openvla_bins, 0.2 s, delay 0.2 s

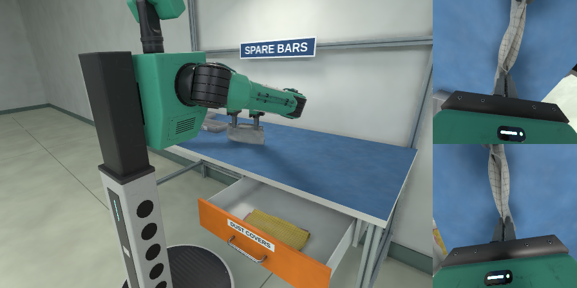R 230 -93 1363, 5 93 36, 50 -34 80, 4. L 111 -112 1433, 4 93 36, -49 33 -81, 3. Base. Camera 1332, -5 -93 -36

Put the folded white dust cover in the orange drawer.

130 137 106 128 131 129 0 132 136 108 128 131 129 0 128 128 128
